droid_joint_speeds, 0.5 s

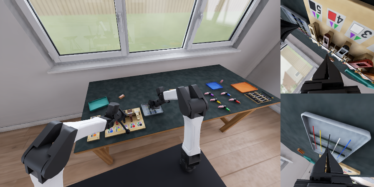R joints -5 28 109 22 59 -91, 503 -285 24, 34 49 -80, -93 6 -36, 1. L joints 38 30 110 -12 94 57, 466 -52 73, 67 -43 -61, -9 77 -64, 0. Camera 32 -25 710, 69 -22 -69, -30 -95 0

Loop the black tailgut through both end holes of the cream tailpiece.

[0.16, -0.42, 0.36, -0.21, 0.06, 0.98, 1.00, 0.00, 0.00, 0.00, 0.00, 0.00, 0.00, 1.00]
